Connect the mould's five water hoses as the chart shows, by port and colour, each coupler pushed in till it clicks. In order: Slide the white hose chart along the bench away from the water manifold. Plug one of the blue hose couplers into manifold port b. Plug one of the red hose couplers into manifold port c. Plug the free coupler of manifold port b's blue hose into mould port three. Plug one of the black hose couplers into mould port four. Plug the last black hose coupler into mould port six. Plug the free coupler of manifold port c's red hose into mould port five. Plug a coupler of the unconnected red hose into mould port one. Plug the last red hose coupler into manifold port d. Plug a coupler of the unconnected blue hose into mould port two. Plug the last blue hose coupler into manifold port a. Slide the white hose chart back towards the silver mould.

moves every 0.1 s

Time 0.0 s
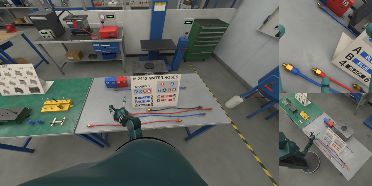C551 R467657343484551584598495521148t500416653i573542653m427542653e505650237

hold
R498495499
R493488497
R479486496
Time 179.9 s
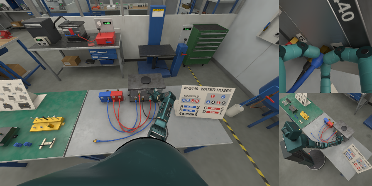C550 R537671388496559580586461533010t500480635i503502627m486508636e525636290

R500501520i496498498
Rt500509495i500500503m512493492
Rt500507497i503502505m509495495
Rt500504499i506503507m505497497
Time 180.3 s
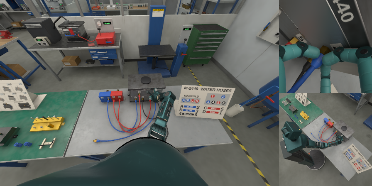C550 R537671389496560580586461533010t500480635i503502627m486508635e525635291

hold
R500501515
R501501509
R501501503
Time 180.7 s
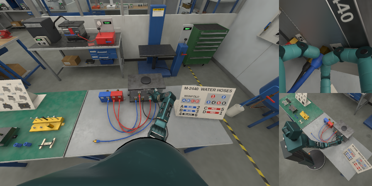C551 R537671387496559581586460533010t500480635i503502628m486508636e525636288

R501501499
R501501496m505497498
R501502494i504503504m505497497
R501501494i502501501m506497496
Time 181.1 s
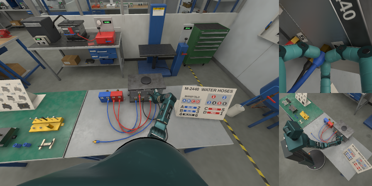C551 R537671384497559581586460532012t500481636i507504632m486508637e524637284

Rt500505497i498499498m506497496
Rt500507497i498499500m509495495
hold
R501501498500500500500t500507496i498499500
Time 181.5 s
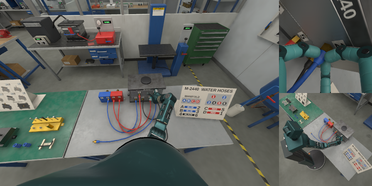C551 R537671384497559581586460532011t500481637i506504632m486508637e524638284

R501501500t500503498i499500499m504498497
R501501501t500500499i500500499m500500499
R501501502t500499499i501501499m499501499
Rt500498500i502501500m498501500
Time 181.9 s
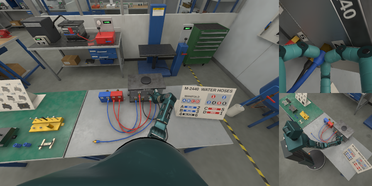C551 R537671384497559581586460532013t500480637i507504631m486508637e524637285

Rt500497500i503502501m497502500
Rt500496500i504502501m496502500
R500499499t500492500i511506503m493504500
R500497497t500494500i512507504
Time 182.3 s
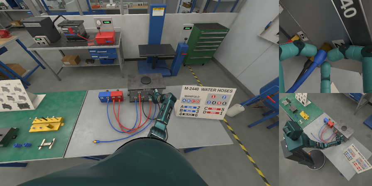C551 R537671384497559581586460532026t500473637i513507633m480511637e524637285

R500490492t500499500i514508505
R500483488t500502500i512507504
R499486490t500503500i506503502
R499494496i499500500
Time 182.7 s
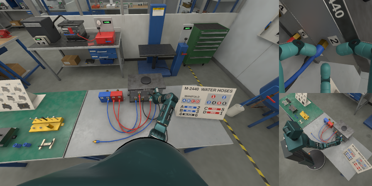C551 R537666380497559581586460532037t500474637i525514637m478513637e524639282

R500499499
hold
hold
R498494498
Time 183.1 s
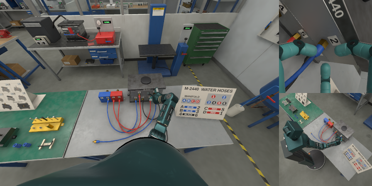C551 R537666380497559581586460532034t500475637i522513636m478513637e524639282

R494485496500499500500
R480479492500495501500
R462477489499491502500
R448482488498488501500
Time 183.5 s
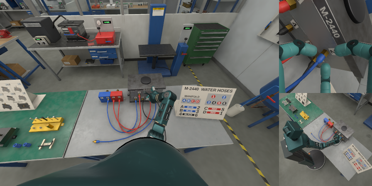C551 R525657376489559580583462540034t500475637i522513636m478513637e521640281

R441490489498486500500
R438498489498485499500
R438503487498485499500
R439506485499486499500
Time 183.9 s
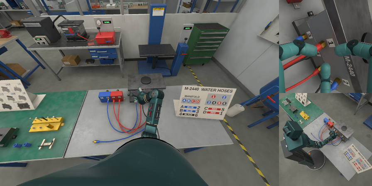C551 R501656371475562575573462556034t500475637i522513636m478513637e513642280

R441509482499486499500
R443511478498486498500
R444512475498485498500
R446514471498485498500
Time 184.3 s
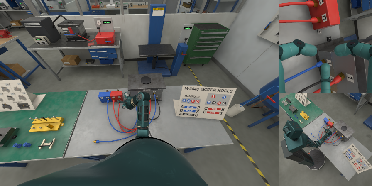C551 R472661360461565565556461573034t500475637i522513636m478513637e505644276

R449515467498486498500
R451514464498486498500
R453513461498486499500
R455513458498485499500
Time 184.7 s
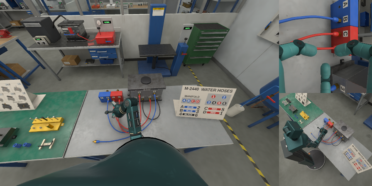C551 R451668344450568554539462584034t500475637i522513636m478513637e499647269

R458512456499485499500
R461512453499484499500
R463513451499483498500
R467516450498482498500
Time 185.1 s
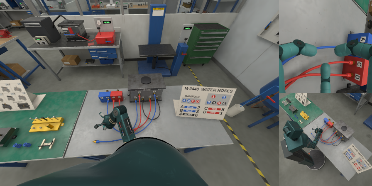C551 R433673323441570540516462591034t500475637i522513636m478513637e497648260

R471518449498481498500
R477523449498480497500
R482527450498480497500
R489529456498482496500
